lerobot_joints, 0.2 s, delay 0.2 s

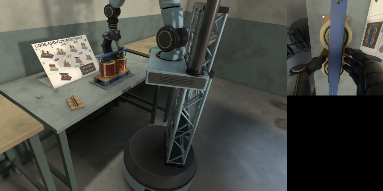R joints 40 16 15 136 -11 29 11, 446 -192 982, 0 -2 -100, 89 -46 0, 56, tips 0 -41 176, 30 38 178, 0 38 178, -30 38 178. Torso joints 533. Base. Camera 137 994 1394, 4 -85 -53, -99 -10 8
{"j1.pos": 39.7, "j2.pos": 15.8, "j3.pos": 15.2, "j4.pos": 136.3, "j5.pos": -10.5, "j6.pos": 28.6, "j7.pos": 11.3, "grip.pos": 37, "thumb_x.pos": 0.0, "thumb_y.pos": -41.0, "thumb_z.pos": 176.0, "index_x.pos": 30.3, "index_y.pos": 38.1, "index_z.pos": 178.3, "middle_x.pos": 0.0, "middle_y.pos": 38.3, "middle_z.pos": 178.4, "ring_x.pos": -30.3, "ring_y.pos": 38.4, "ring_z.pos": 178.5, "t1.pos": 533.4, "forward.pos": 0.0, "left.pos": 0.0, "turn_left.pos": 0.0}

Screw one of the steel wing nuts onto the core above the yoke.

{"j1.pos": 40.5, "j2.pos": 13.0, "j3.pos": 16.1, "j4.pos": 135.7, "j5.pos": -8.5, "j6.pos": 31.9, "j7.pos": 9.6, "grip.pos": 37, "thumb_x.pos": 0.0, "thumb_y.pos": -40.9, "thumb_z.pos": 176.5, "index_x.pos": 30.3, "index_y.pos": 38.2, "index_z.pos": 178.2, "middle_x.pos": 0.0, "middle_y.pos": 37.9, "middle_z.pos": 178.2, "ring_x.pos": -30.3, "ring_y.pos": 38.8, "ring_z.pos": 178.4, "t1.pos": 533.5, "forward.pos": 0.0, "left.pos": 0.0, "turn_left.pos": 0.0}
